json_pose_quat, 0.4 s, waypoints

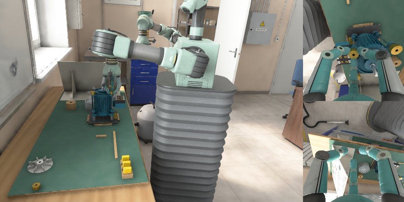R 329 -413 316, 0 1 -100, 5 100 1, 31, tips 0 -23 147, 20 12 146, -20 12 147. L 439 23 198, 0 0 -100, 78 62 0, 19, tips 0 18 146, 14 -9 146, -16 -8 145. Base. Camera 177 1104 576, 4 -93 -36, -100 -7 6
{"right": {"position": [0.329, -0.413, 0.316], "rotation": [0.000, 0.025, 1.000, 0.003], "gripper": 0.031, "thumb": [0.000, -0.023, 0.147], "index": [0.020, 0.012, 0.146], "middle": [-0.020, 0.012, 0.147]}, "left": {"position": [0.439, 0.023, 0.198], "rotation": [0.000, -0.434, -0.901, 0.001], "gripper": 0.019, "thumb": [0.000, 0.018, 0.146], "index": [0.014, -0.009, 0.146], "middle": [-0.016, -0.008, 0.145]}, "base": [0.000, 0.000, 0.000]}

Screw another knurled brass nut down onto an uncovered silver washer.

{"left": {"position": [0.439, 0.023, 0.199], "rotation": [0.001, -0.833, -0.553, 0.000], "gripper": 0.004, "thumb": [0.000, 0.009, 0.142], "index": [0.002, 0.000, 0.139], "middle": [-0.003, -0.004, 0.139]}}
